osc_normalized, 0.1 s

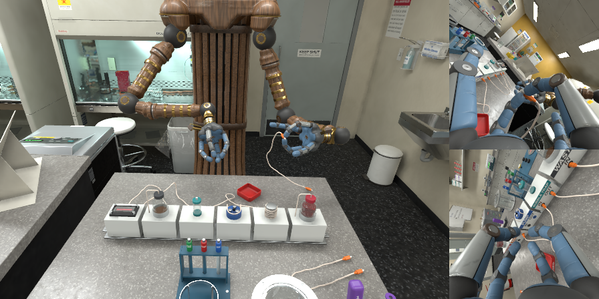R 607 8 217, 87 19 -46, -49 30 -82, 30, tips 0 -25 179, 25 0 179, 0 25 178, -25 0 179. L 632 294 328, 28 -96 6, 9 9 99, 6, tips 0 13 162, 116 0 177, 0 -12 162, -115 0 177. Base. Camera 1658 66 812, -88 -2 -47, -3 100 2

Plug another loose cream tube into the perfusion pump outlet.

[-0.026, 0.091, 0.025, 0.082, -0.018, 0.062, 0.69, 0.000, 0.000, 0.000, 0.000, 0.000, 0.000, 0.000, 0.000, 0.000, 0.000, 0.000, 0.000, -0.009, -0.099, -0.082, -0.017, -0.007, -0.054, 1.00, 0.000, 0.000, 0.000, 0.000, 0.000, 0.000, 0.000, 0.000, 0.000, 0.000, 0.000, 0.000, 0.000, 0.000, 0.000]
